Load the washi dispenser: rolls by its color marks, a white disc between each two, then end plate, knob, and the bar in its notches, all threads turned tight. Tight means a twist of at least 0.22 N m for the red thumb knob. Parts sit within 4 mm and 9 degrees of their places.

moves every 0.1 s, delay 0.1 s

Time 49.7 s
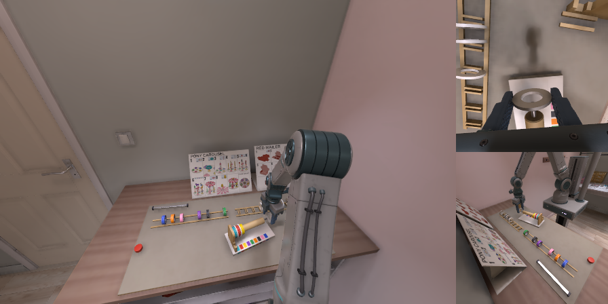C530 R553660369500600499537500407051e545535312

hold
hold
R491502497
R484504494
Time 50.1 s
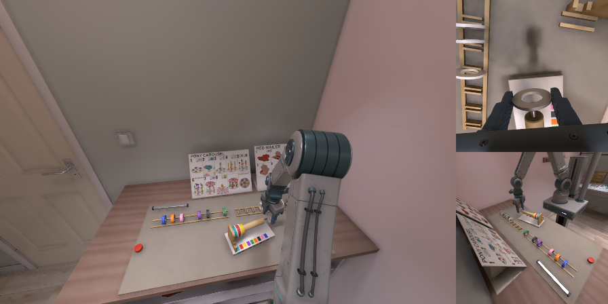C530 R553660369500600500537500407051e545535312

R483503493
R486501494
R484500493
R478500491
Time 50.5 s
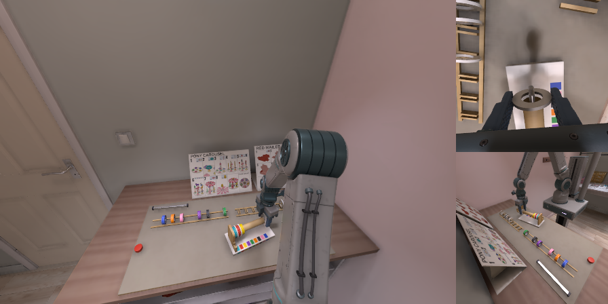C530 R546661366500600500537500407051e542534312

R470500487
R462500484
R458500482
R459500483
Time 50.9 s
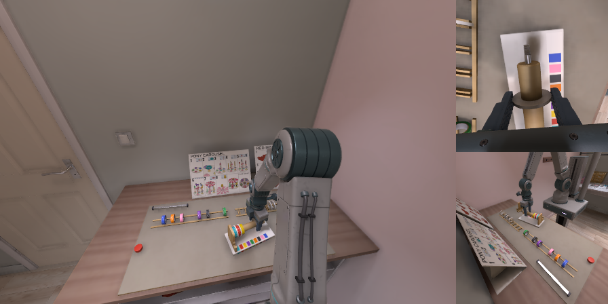C530 R533661361500600500537500407050e537532309

R469500487
R479500491
R490500496
R496500499500500500514
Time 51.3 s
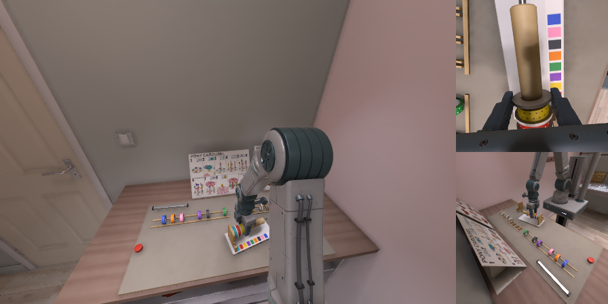C530 R521661356500600500537500407050e531531306

hold
hold
hold
R500500500
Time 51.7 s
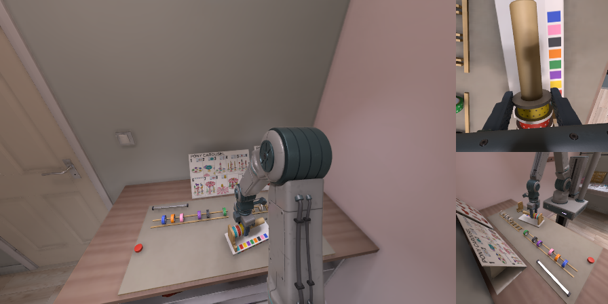C530 R520661356500600500537500407050e531531306

hold
hold
hold
R498482501
R494465503500500500495
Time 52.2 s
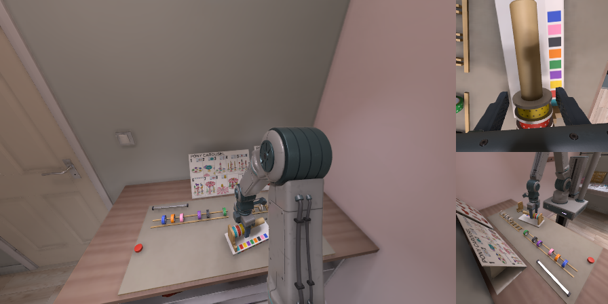C530 R520661356500600500537500407064e531531306

R483461509501502500500
R470471516500504500500
R459489522500506500500
R455504524500506500500e480511525
